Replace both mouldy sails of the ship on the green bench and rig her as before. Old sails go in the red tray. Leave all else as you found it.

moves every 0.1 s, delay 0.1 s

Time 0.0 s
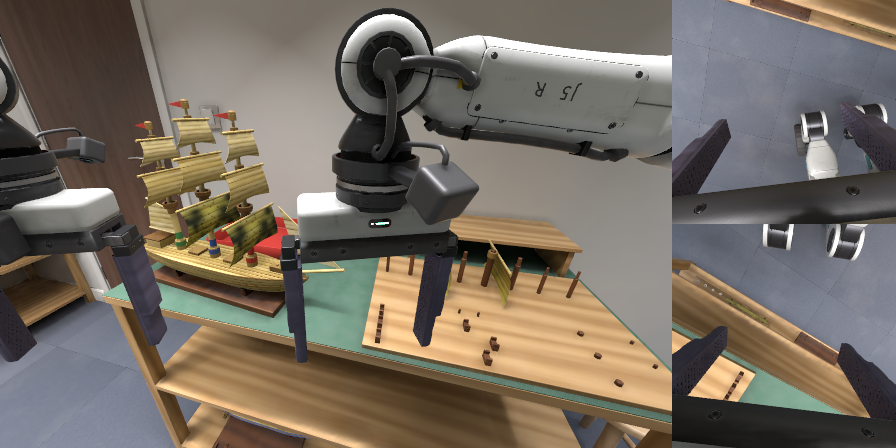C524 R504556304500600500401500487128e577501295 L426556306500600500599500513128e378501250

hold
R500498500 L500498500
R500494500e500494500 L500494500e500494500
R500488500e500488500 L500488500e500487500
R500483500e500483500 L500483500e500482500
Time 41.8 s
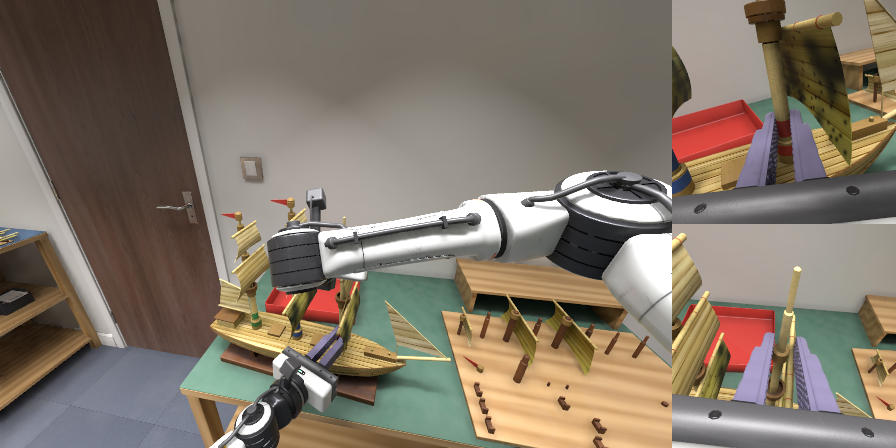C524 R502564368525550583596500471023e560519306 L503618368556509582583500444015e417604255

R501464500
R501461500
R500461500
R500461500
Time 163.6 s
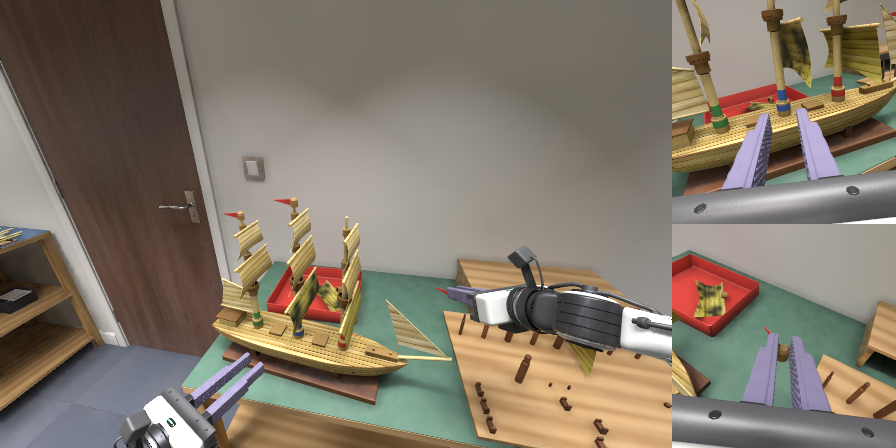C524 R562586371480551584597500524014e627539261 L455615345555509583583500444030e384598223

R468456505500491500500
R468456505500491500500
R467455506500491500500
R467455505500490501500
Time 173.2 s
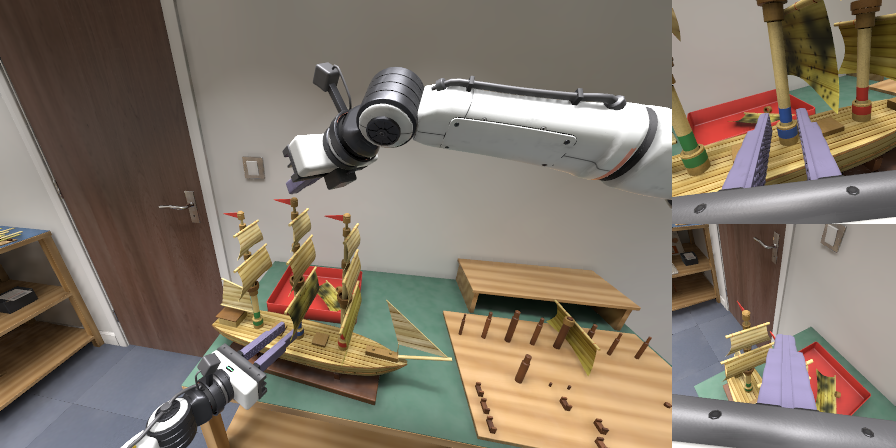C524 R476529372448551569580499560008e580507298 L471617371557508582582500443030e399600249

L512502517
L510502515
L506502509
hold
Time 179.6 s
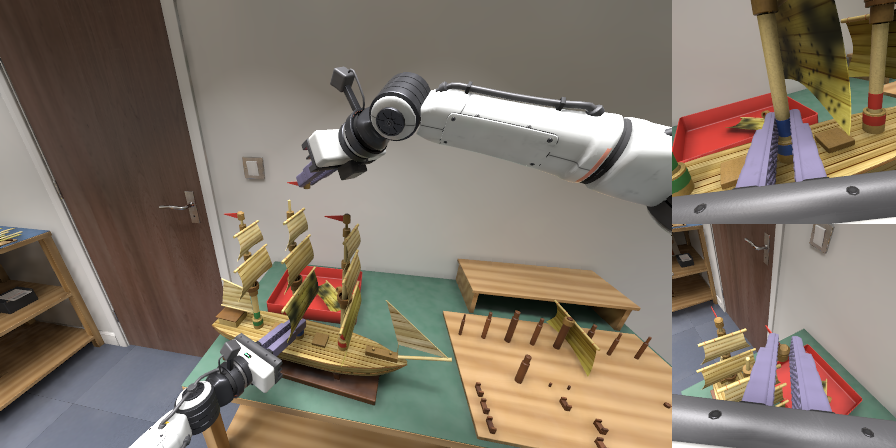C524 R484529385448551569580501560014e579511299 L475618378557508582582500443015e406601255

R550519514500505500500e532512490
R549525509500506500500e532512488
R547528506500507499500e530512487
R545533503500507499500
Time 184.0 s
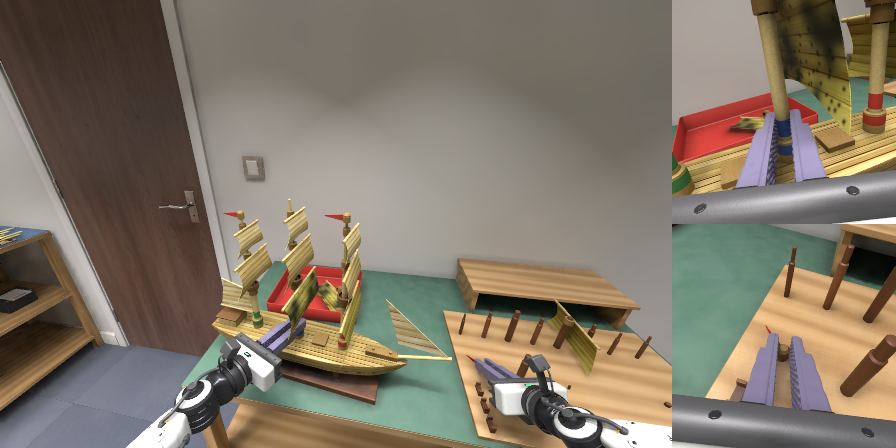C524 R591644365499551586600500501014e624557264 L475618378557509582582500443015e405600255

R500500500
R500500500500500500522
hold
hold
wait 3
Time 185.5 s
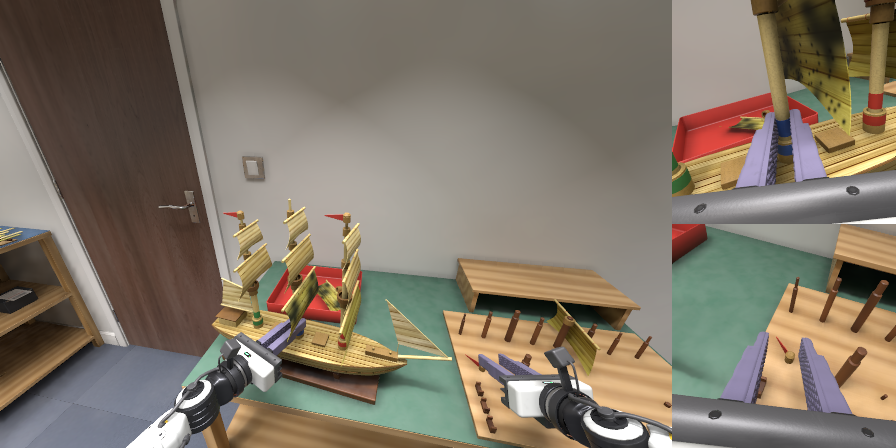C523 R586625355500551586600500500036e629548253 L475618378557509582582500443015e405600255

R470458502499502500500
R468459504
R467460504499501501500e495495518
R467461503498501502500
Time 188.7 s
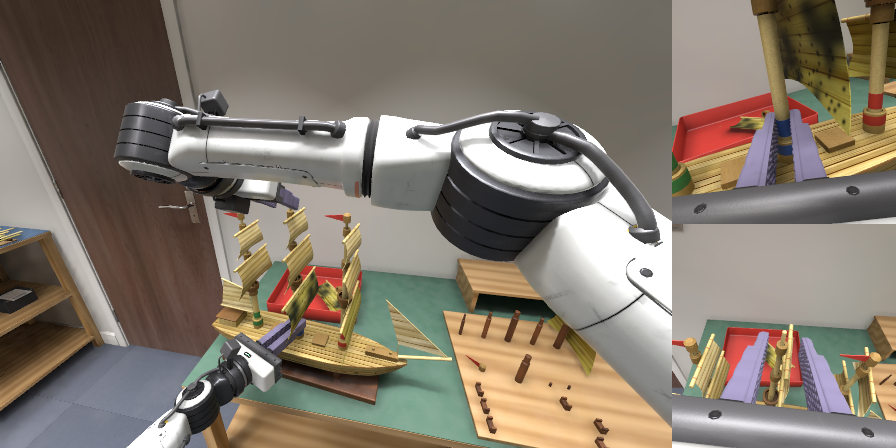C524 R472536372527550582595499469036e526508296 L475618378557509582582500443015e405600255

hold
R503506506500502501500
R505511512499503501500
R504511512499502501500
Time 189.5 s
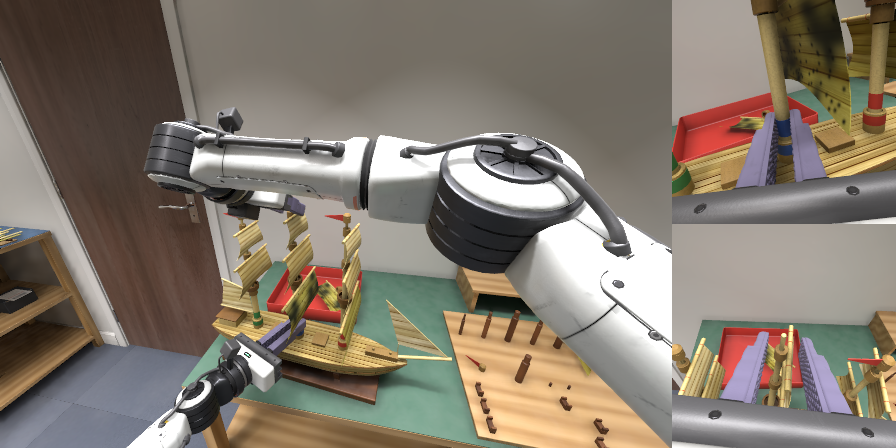C524 R475543378529552581594500466036e526512298 L475618378557509582582500443015e405600255

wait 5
R500500500500500500464
hold
hold
hold
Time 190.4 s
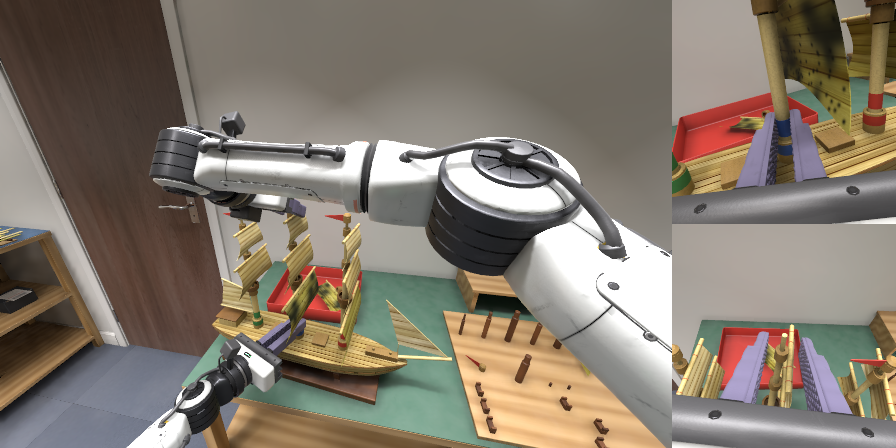C524 R475543378529552581594500466036e526512298 L475618378557509582582500443015e405600255

hold
hold
R500494500
R500483500
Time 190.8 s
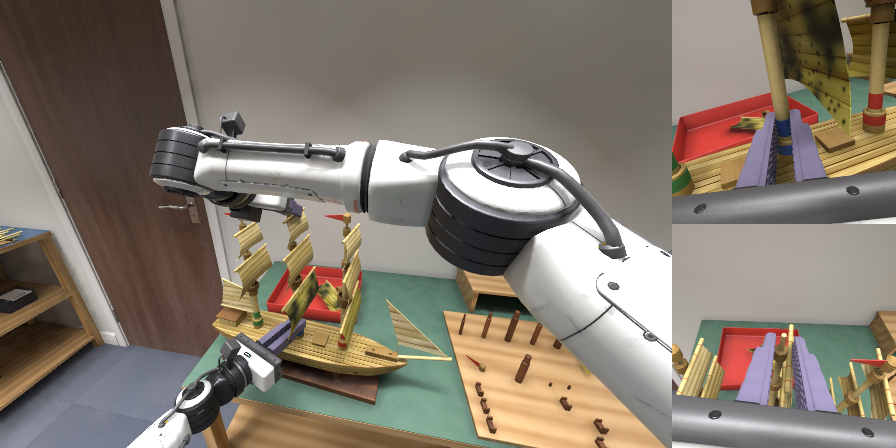C524 R475543378529552581594500466020e526512297 L475618378557509582582500443015e405600255

R500473500
R500468500
R505463500
R513461498e508480493
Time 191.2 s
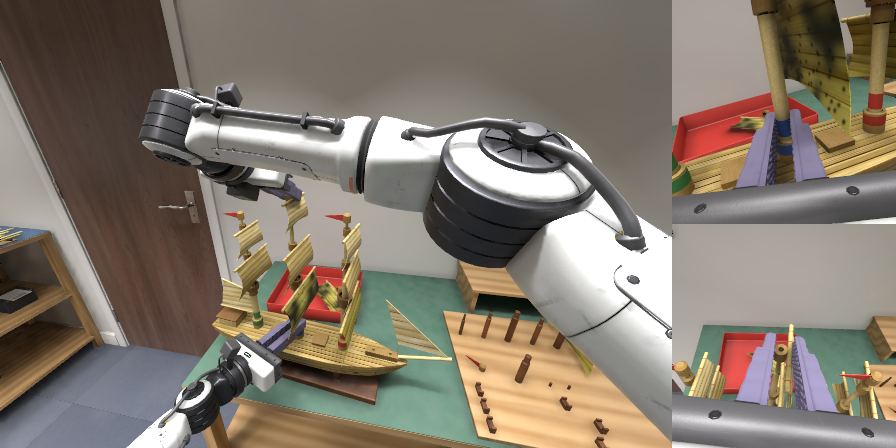C524 R475532378529552581594500466020e524508295 L475618378557509582582500443015e405600255

R526464496e525477498
R538473494e542479503
R547483494500499500500
R551492495500499499500
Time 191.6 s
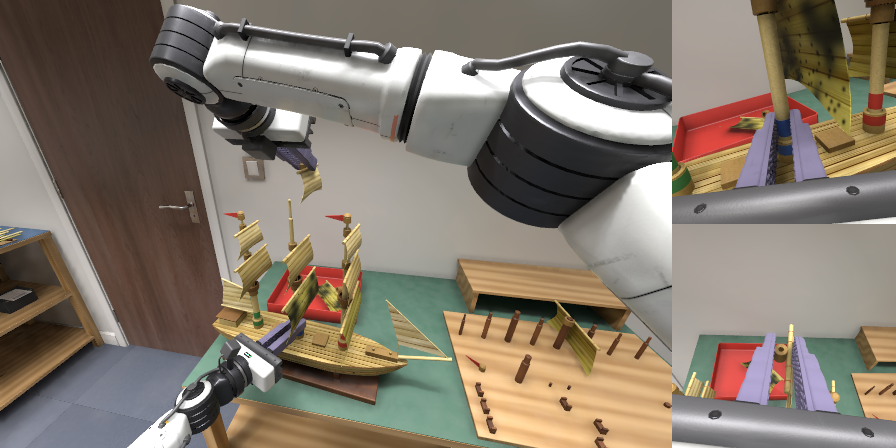C523 R486517377528551581594501467020e535499294 L475618378557508582582500443015e406600255

R551501497
R550510499499499500500
R548519503
R546525506499499499500
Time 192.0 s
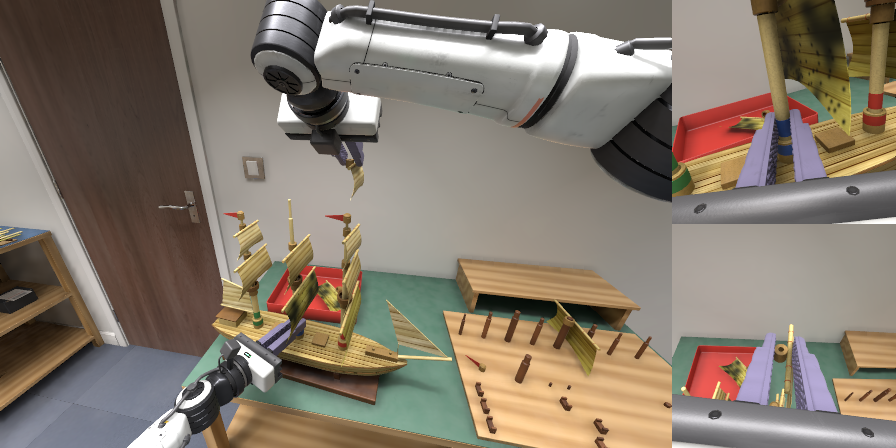C524 R508517375527551582595500469020e560498296 L475618378557508582582500443015e406600255

R542530508499499499500e543514499
R539533509500499499500e540515497
R538535509499499499500
R536536509499498500500
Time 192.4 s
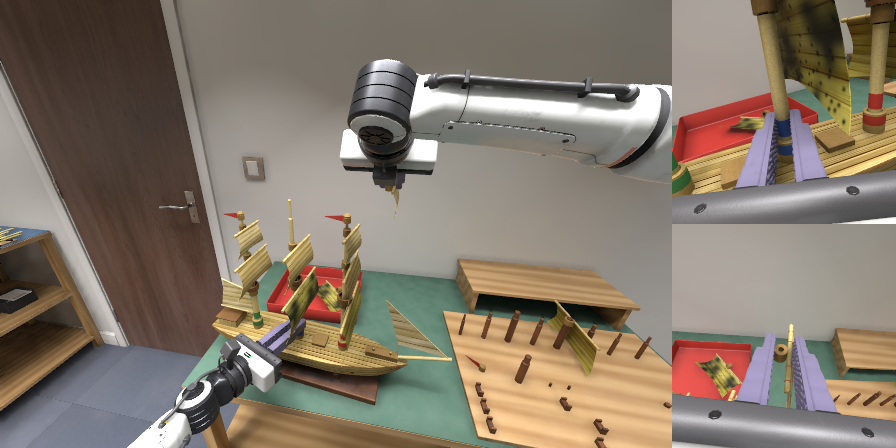C524 R527530378525551582596499471020e580504296 L475618378557509582582500443015e406600255

R535537509
R535538509500499499500
R534538510500498499500
R533538510
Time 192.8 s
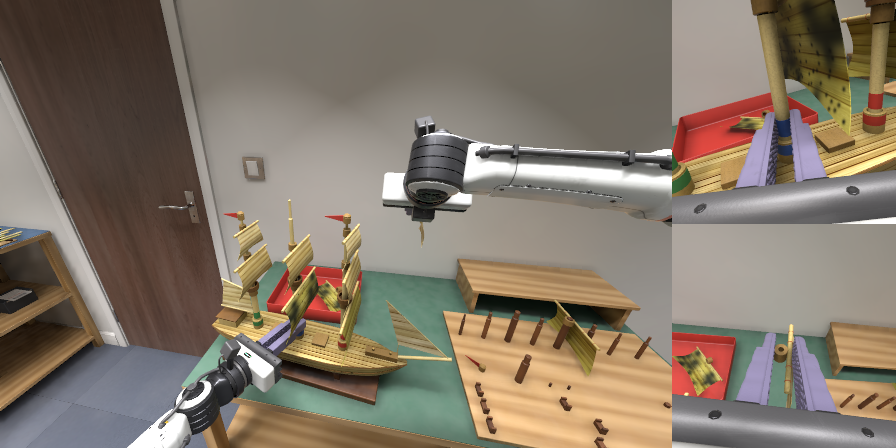C524 R543547381524551582596498473020e595514293 L475618378557509582582500443015e406600255

R533539509500498500500
R533539509e521518488
R533539510500499499500
R532539510500499499500
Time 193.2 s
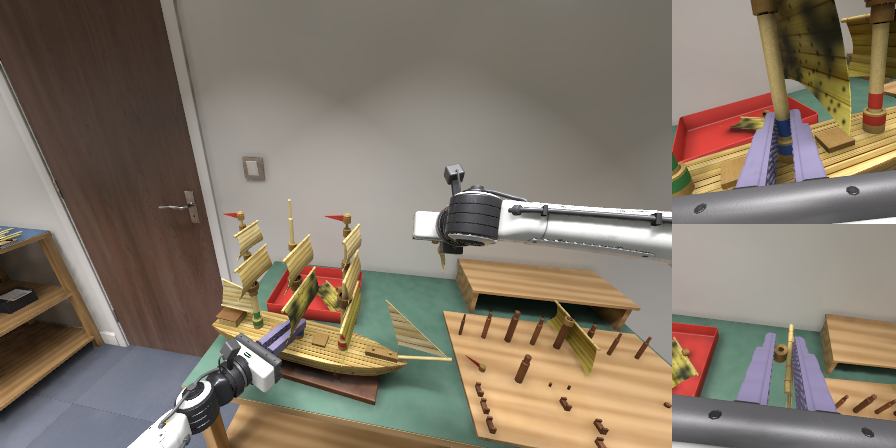C524 R560566386522551583597498476020e608526287 L475618378557509582582500443015e405600255

R532540509499498500500
R533539509
R533539509500499500500
R532540509
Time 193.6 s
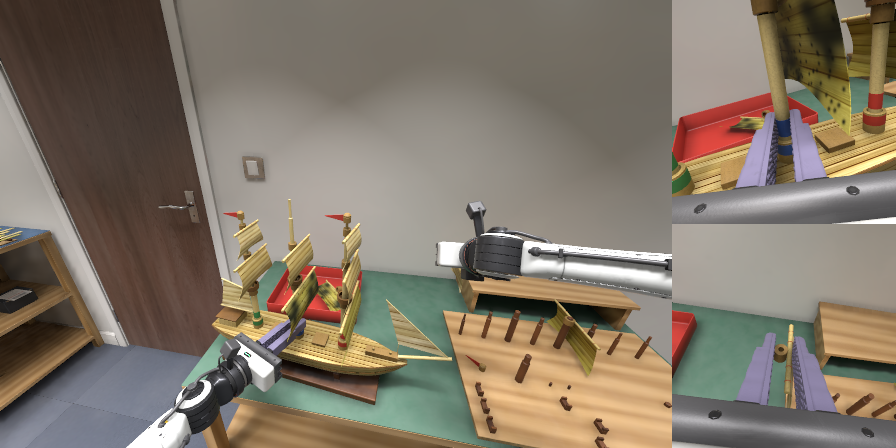C524 R575584390520552583598497478020e614534282 L475618378557509582582500443015e405600255

R530541509500499499500
R527543508e502514499
R523545506500499500500e499514500
R516546504e496516504
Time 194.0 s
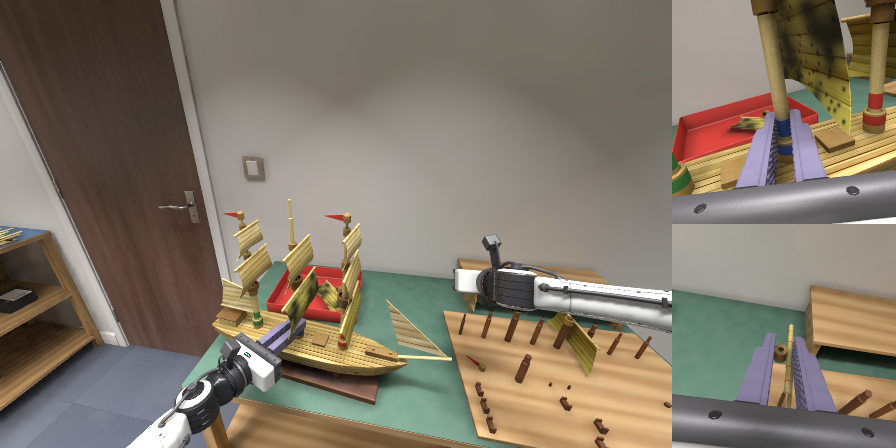C524 R586600393520552583598496479020e615539281 L475618378557509582582500443015e405600255

R509542502
R503533501
R500520500
hold
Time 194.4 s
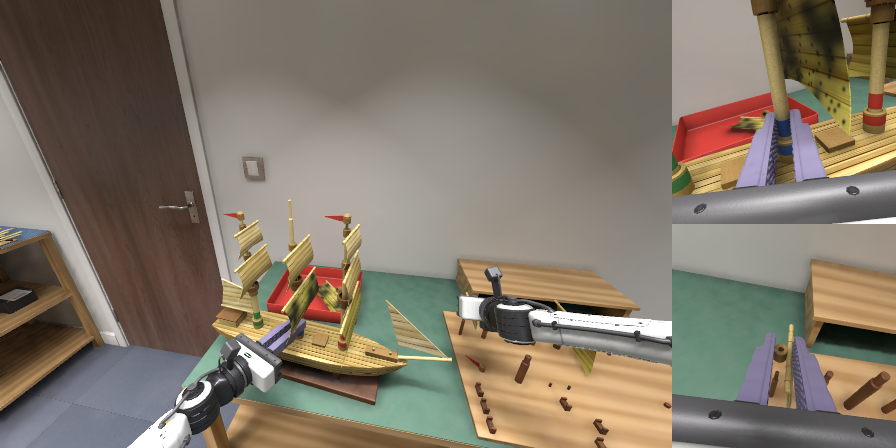C524 R591620395519552584598496480020e613547283 L475618378557509582582500443015e406600255

R500501500
hold
hold
R500500499
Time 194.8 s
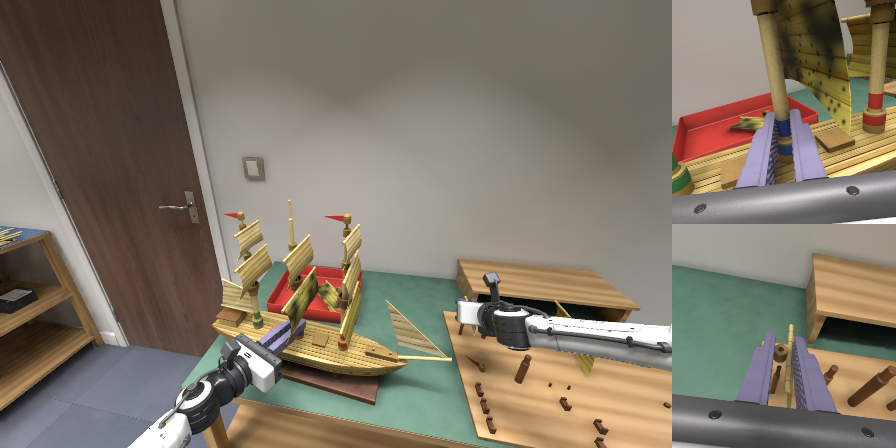C524 R591621395519552584598497480020e612548284 L475618378557509582582500443015e406600255

R500502499
R501504499
R501505500501500501500
R501505499
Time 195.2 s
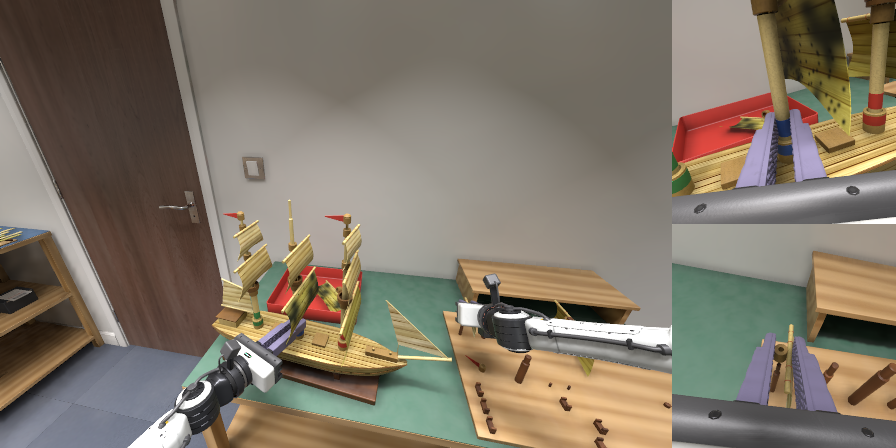C524 R591622394519551584598497480020e612548283 L475618378557509582582500443015e406600255

R501504499
R501504499
R500505499
R500504499500500501500
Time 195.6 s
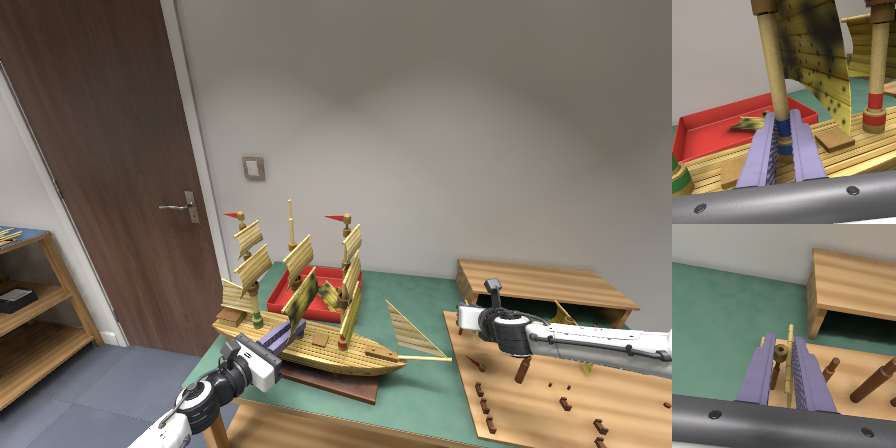C524 R592624394519551584598498480020e613549283 L475618378557509582582500443015e406600255

R500503500
R500503500
R500503500
R500504500
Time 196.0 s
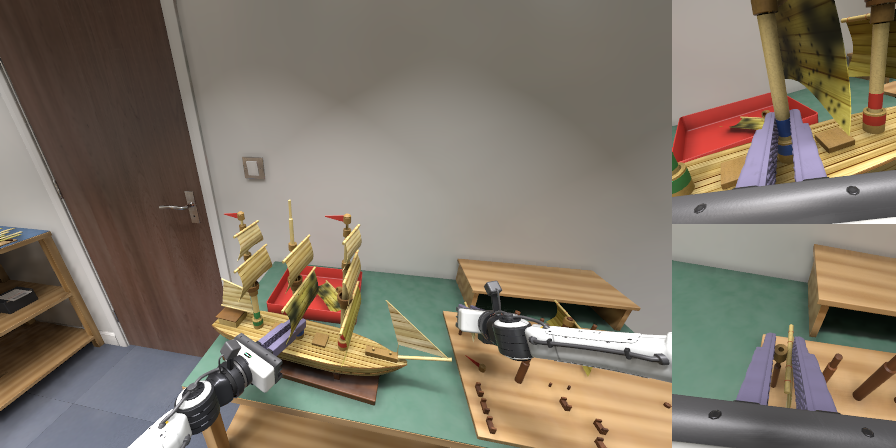C524 R592626394518551584598498480020e612550283 L475618378557509582582500443015e406600255

R500506500
R500506500
R500506500
R500505500
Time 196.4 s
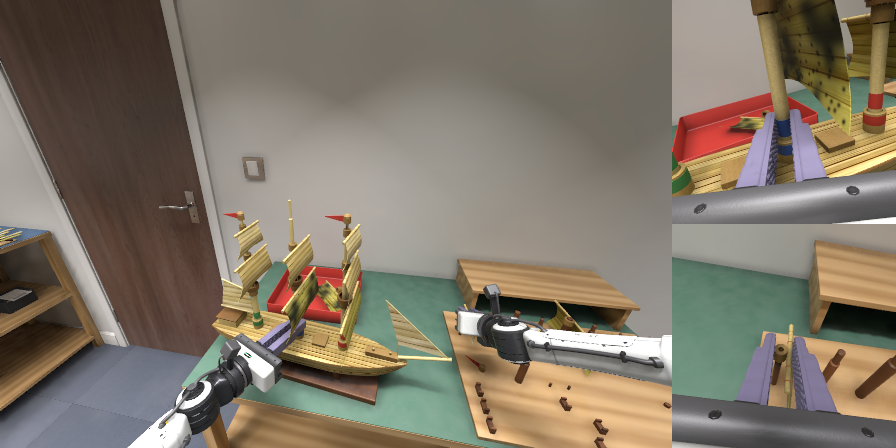C524 R592628394518551584598499480020e612551284 L475618378557509582582500443015e406600255

R500505500
R500505500
hold
hold
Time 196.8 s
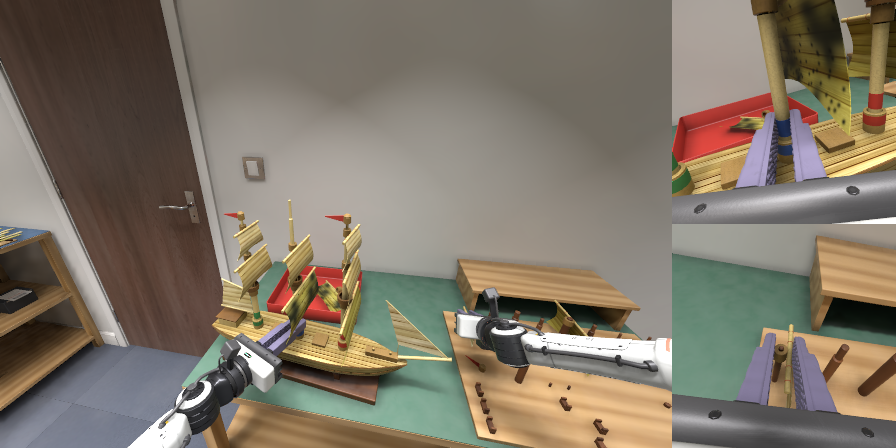C524 R592630394518551584598498480020e611553284 L475618378557509582582500443015e406600255

R500500500500500500519
hold
hold
hold
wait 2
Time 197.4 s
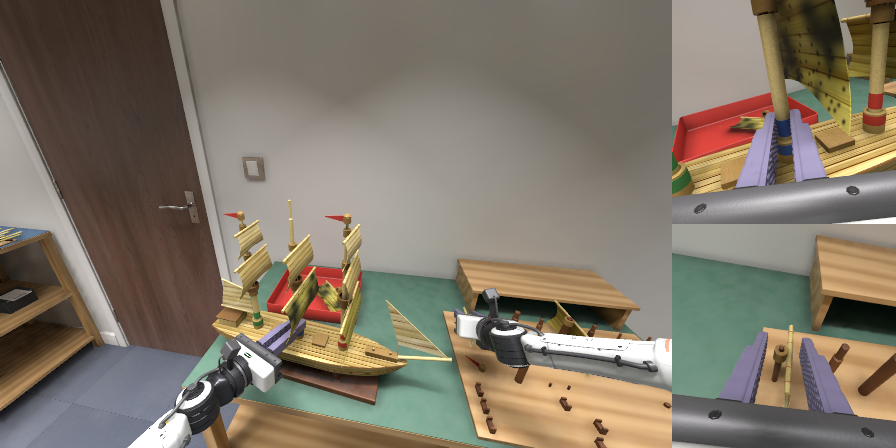C524 R592630394518551584598498480039e611553284 L475618378557509582582500443015e406600255

hold
R499493493
R497483484
R493475477
R488471474
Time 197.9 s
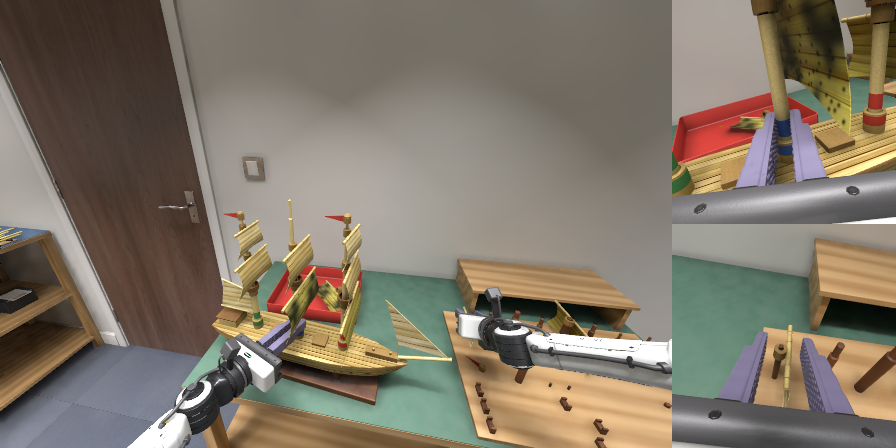C524 R591627390518551584598498480039e614551282 L475618378557509582582500443015e406600255

R481469472
R474467472
R468467473e503486498
R465468475e499487503
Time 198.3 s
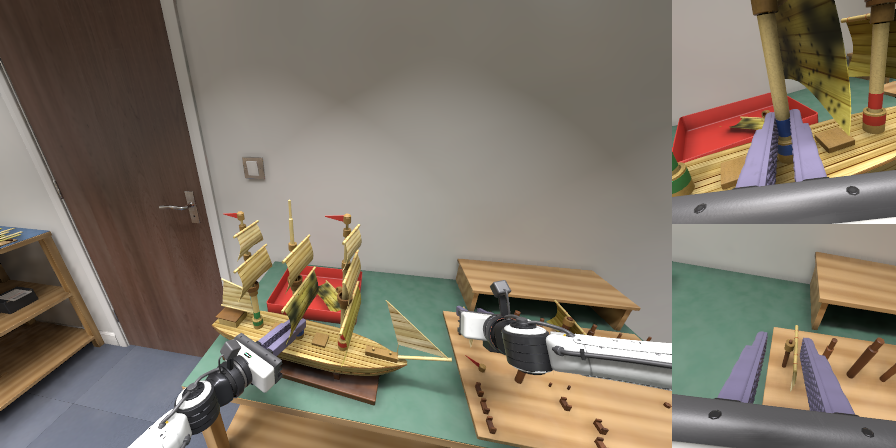C524 R583613378518551584598498480039e619545275 L475618378557509582582500443015e406600255

R463469476499500501500
R461471476498500501500
R460471476498500501500
R460472476498499502500
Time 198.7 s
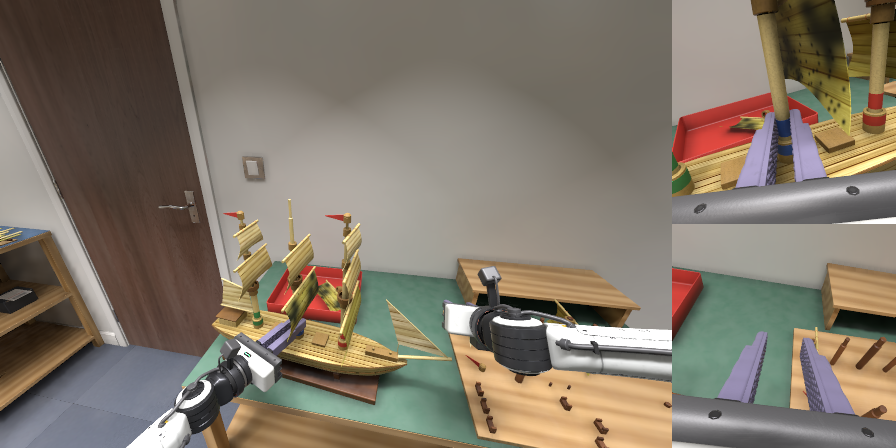C524 R564597366517553583598499480039e616539279 L475618378557509582582500443015e405600255

R460473476497499503500
R460473476497499503500
R459473476497498503500
R459474477496498503500e477480520
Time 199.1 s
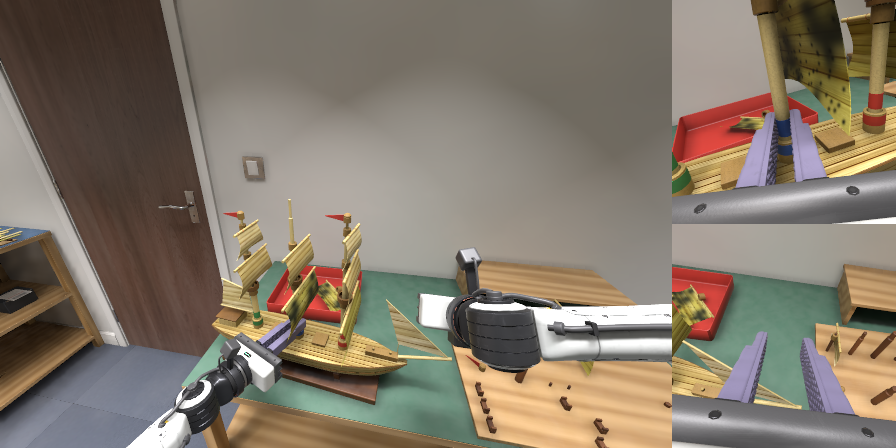C524 R548586357514556582598502482039e611536285 L475618378557509582582500443015e405600255

R459474478496498503500
R458474478496497503500
R457474480497498503500
R456474482497498503500
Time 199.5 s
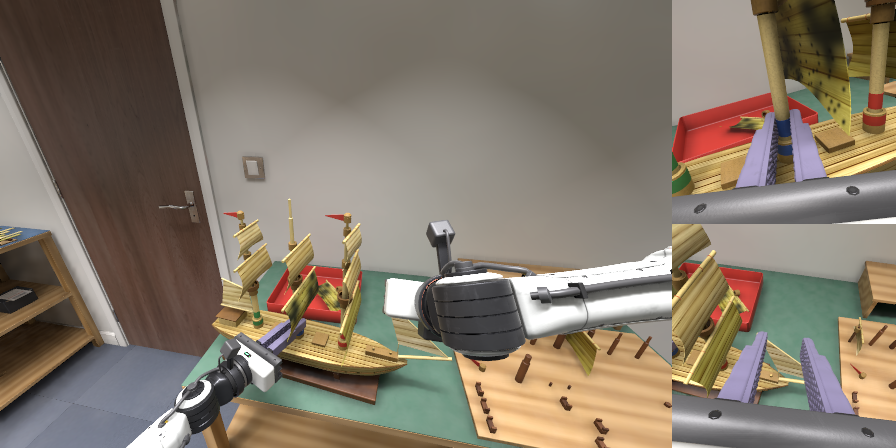C524 R528573345508562578599506485039e595525297 L475618378557509582582500443015e405600255

R454475486497499503500
R453476490e453476513
R452477496500501500500e448468507
R452478502502503499500e446464500
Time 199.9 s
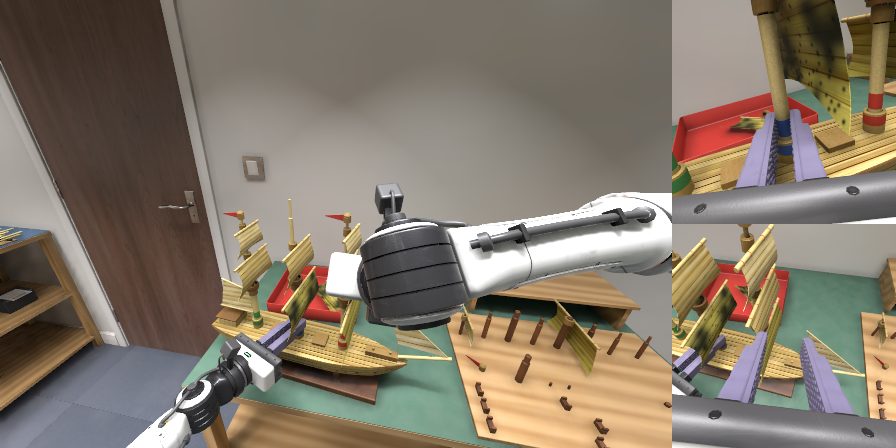C524 R509563340505564576599509486039e580518302 L475618378557509582582500443015e405600255

R454481511504504498500e444471496
R456483521505506496500e443484496
R461488531506507495500e445496496
R466493538507506495500
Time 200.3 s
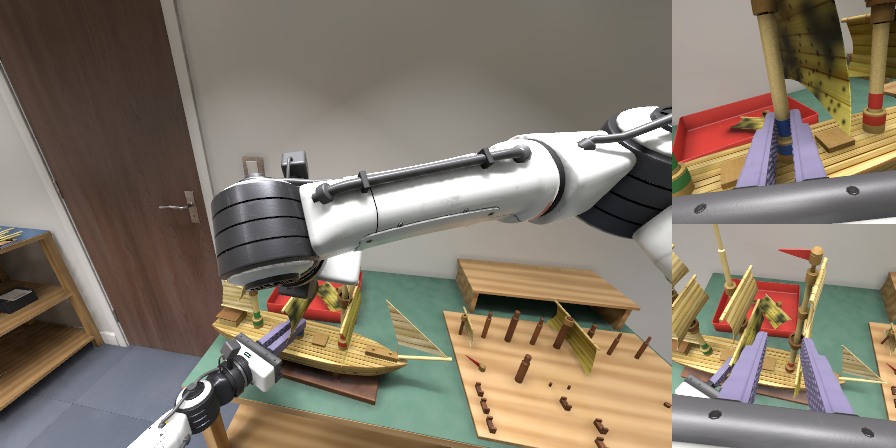C524 R487554347515560579597505478039e548506301 L475618378557509582582500443015e405600255

R471499543506505496500
R476504546505504496500
R482507540504502497500
R488507530
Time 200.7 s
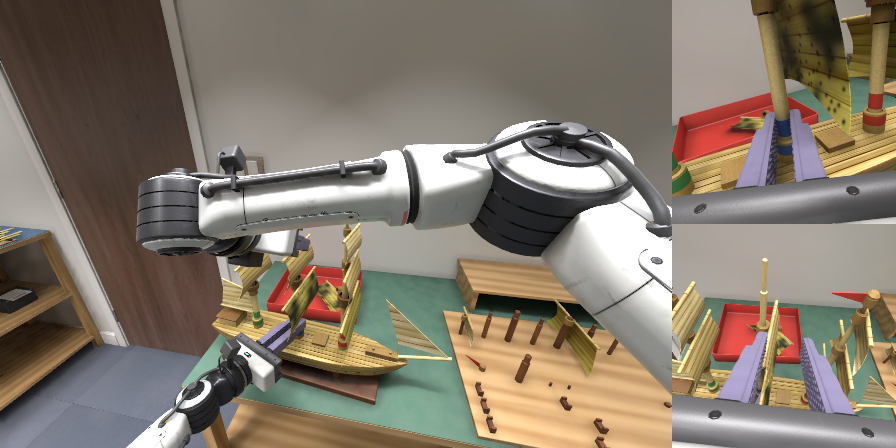C524 R476553363525553581595500470039e533510300 L475618378557509582582500443015e405600255

R495505518502500500500
R499503508
hold
hold
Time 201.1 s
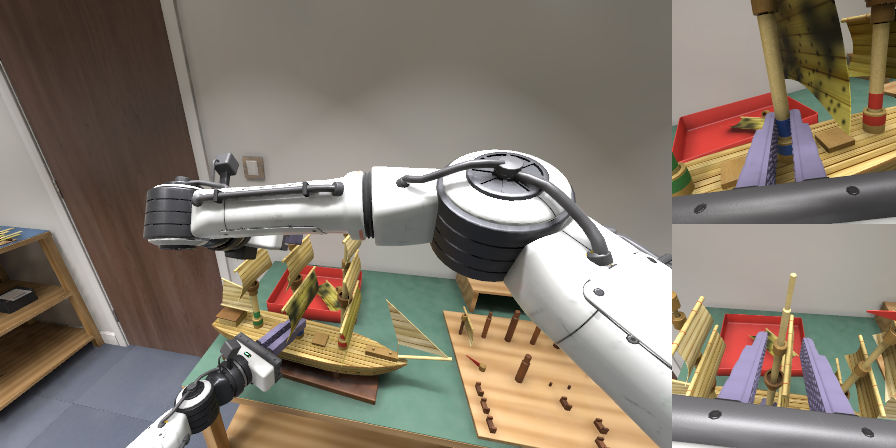C524 R472555372527551582595500469039e527515299 L475618378557509582582500443015e405600255

hold
hold
R502505506499501500500
R504510512499502500500
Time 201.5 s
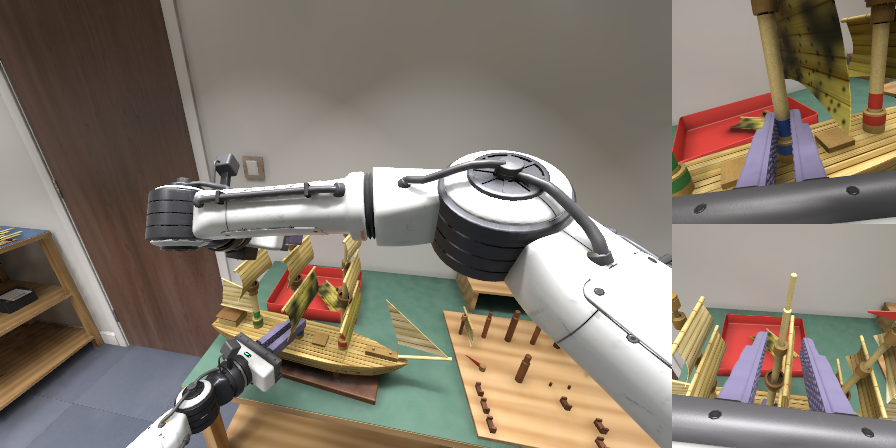C524 R473556372527551582595500469039e527515300 L475618378557509582582500443015e405600255

R504511511499502500500
R503509508
R502508507
R502507507
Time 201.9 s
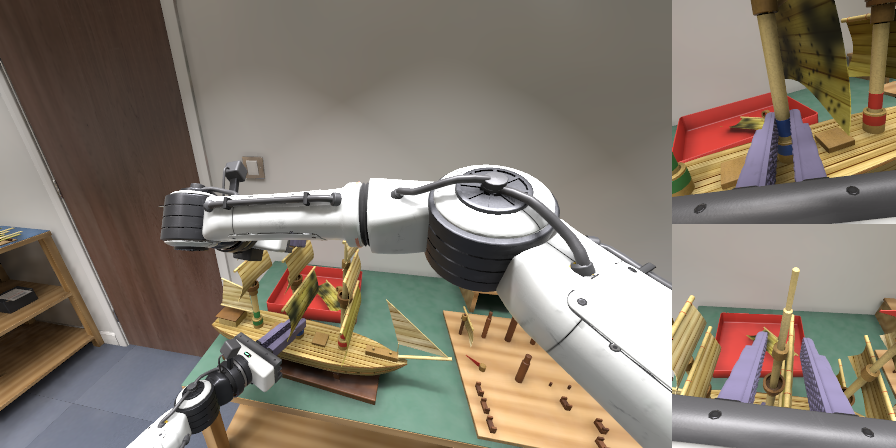C524 R474560376529552581594500467039e526518300 L475618378557509582582500443015e405600255

R501504504
hold
R500500500
hold
R500500500500500500461
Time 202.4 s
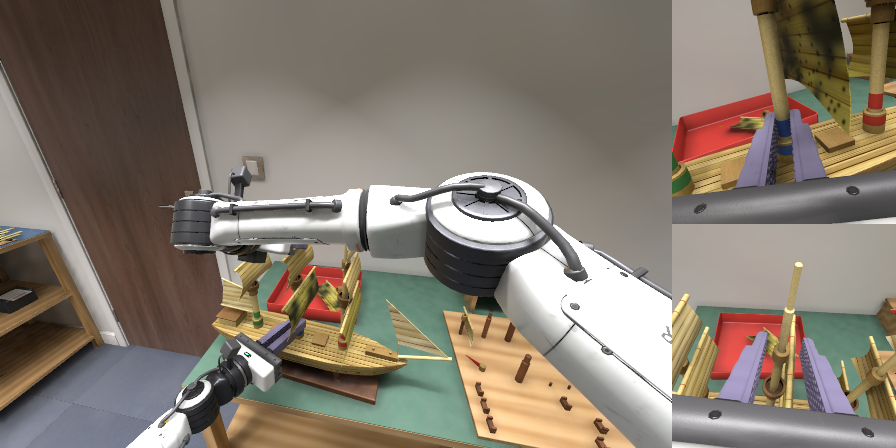C524 R475562378529552581594500467039e526519301 L475618378557509582582500443015e405600255

hold
hold
hold
hold
hold
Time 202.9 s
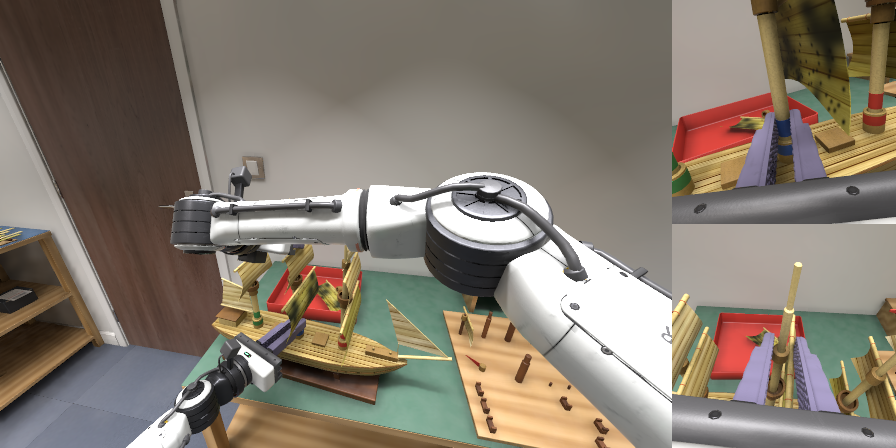C524 R475562378529552581594500467023e526519301 L475618378557509582582500443015e405600255

R500498500
R500488500
R500476500
R501468500
R500463500
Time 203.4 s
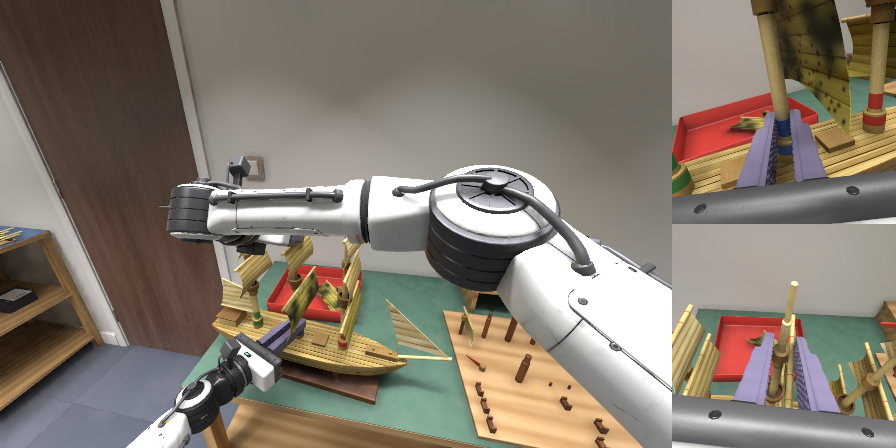C524 R475556378529552581594500467023e526517300 L475618378557509582582500443015e405600255

R500461501
R500460501501500500500
R501460501
R502461500
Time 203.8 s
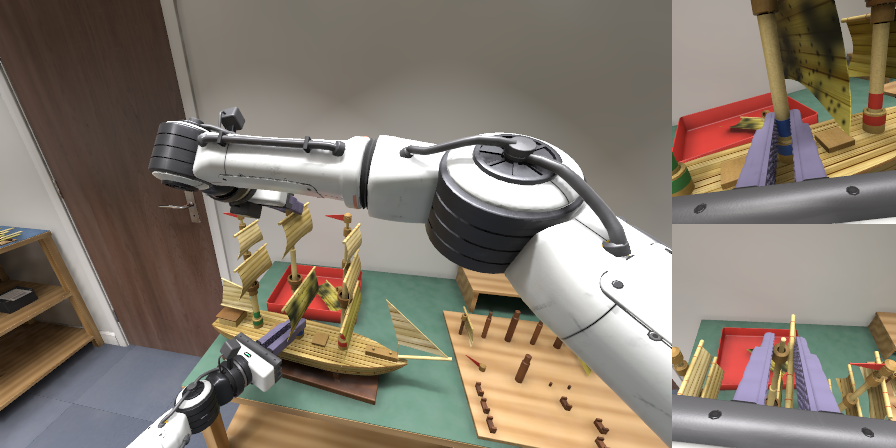C524 R475537379529552581594500467023e525509296 L475618378557509582582500443015e405600255

R509460499
R519460497
R532465496e532477500
R542473495500499500500e545478503
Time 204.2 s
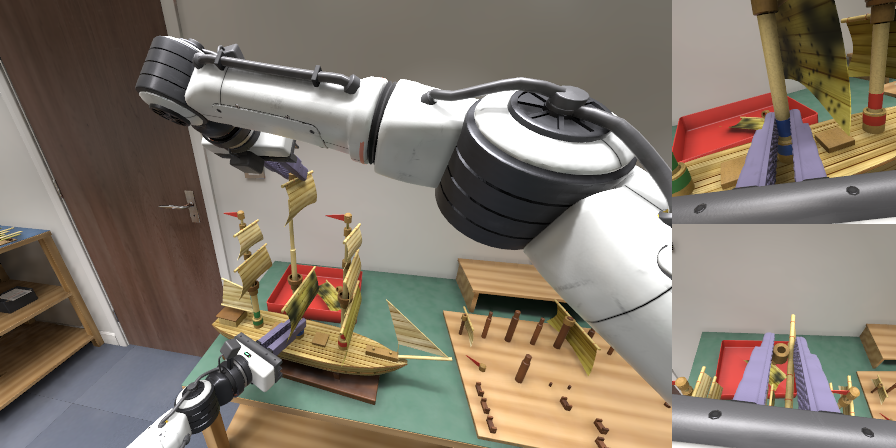C524 R479521378529551581594500467023e527503294 L475618378557508582582500443015e405600255

R548483494e552484505
R550491495e553491504
R551500498499500500500e553497504
R550508501499499499500e552504503
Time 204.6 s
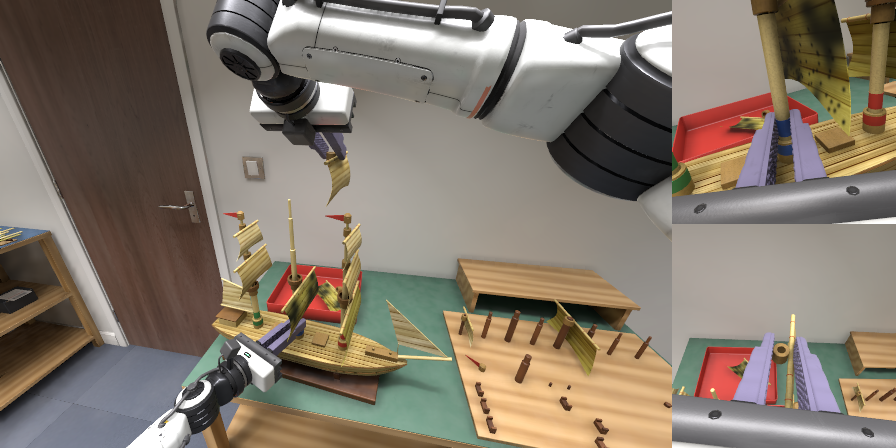C524 R499513375527551582595500468023e550496295 L475618378557509582582500443015e405600255

R548517505e550509501
R545525507499499499500
R542529508
R541531509500499500500
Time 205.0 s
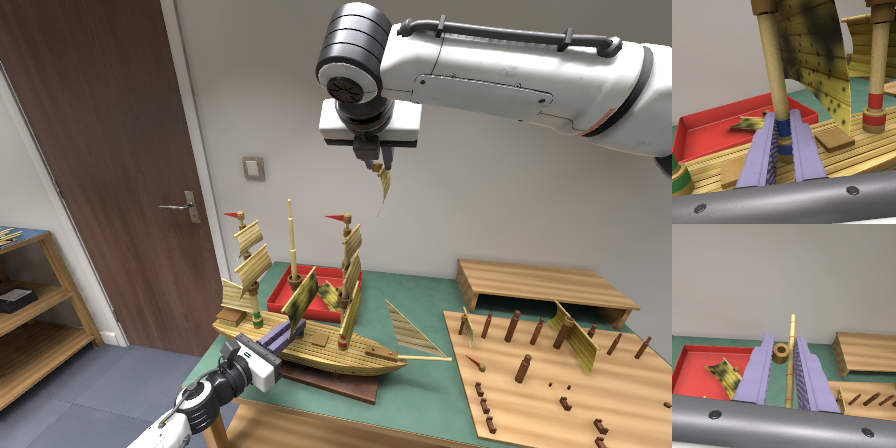C524 R521520376526551582595499470023e572499295 L475618378557509582582500443015e406600255

R540532508500498500500
R540533507499498499500
R540533507
R539532508499499500500
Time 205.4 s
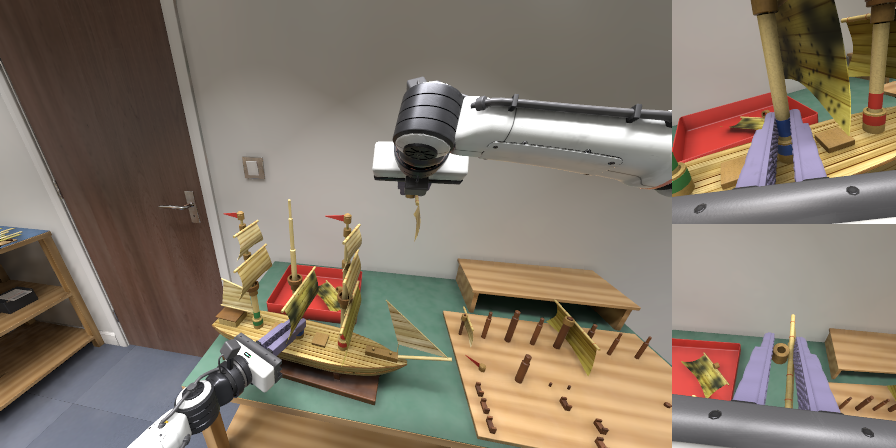C524 R541536380524551582596498473023e594512292 L475618378557509582582500443015e405600255

R539533507500498500500e533519485
R539533507500498499500
R539534507
R539534507500499500500
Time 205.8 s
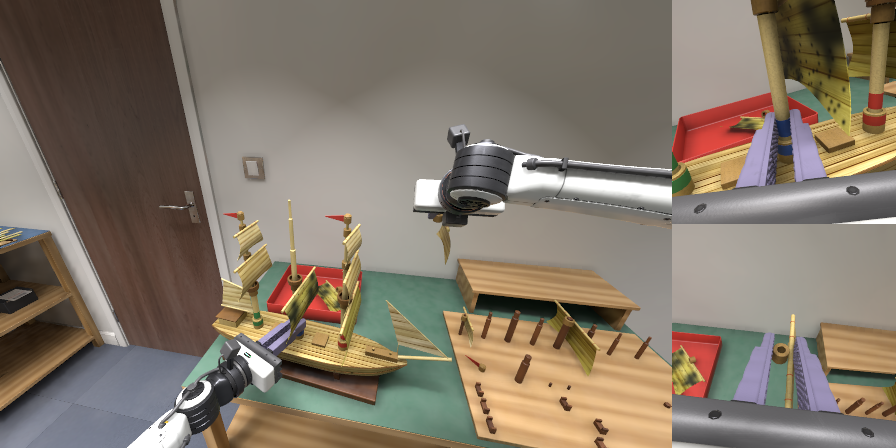C523 R559551383523551583597497475023e608521285 L475618378557509582582500443015e406600255

R538534507500498500500
R538535507500498499500
R537535508
R537535508500499500500
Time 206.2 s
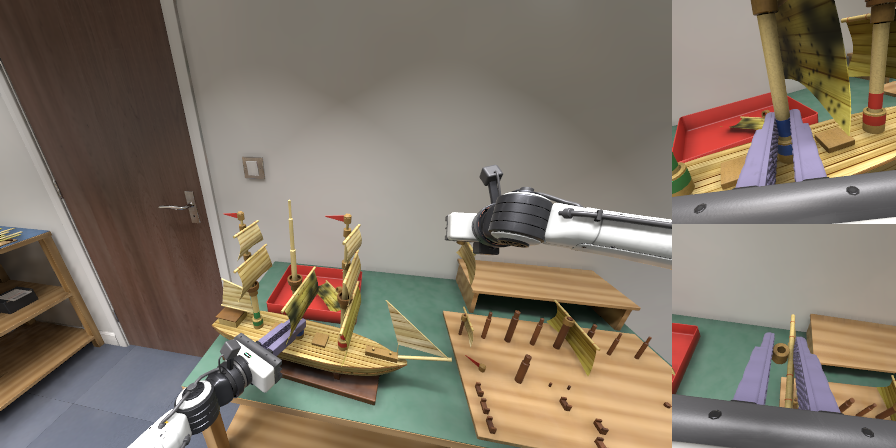C524 R574565386521551583597497477023e615528279 L475618378557509582582500443015e406600255

R537535507500499500500
R538535507500499500500
R537536507500499499500
R535537507
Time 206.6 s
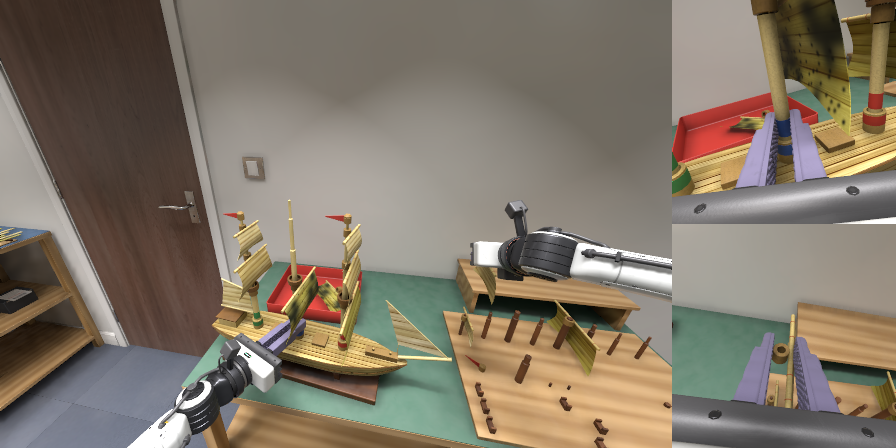C524 R593583389520551583598497479023e622536271 L475618378557509582582500443015e406600255

R531540506500499500500e503509495
R527542505e500508501
R518545503
R508546501
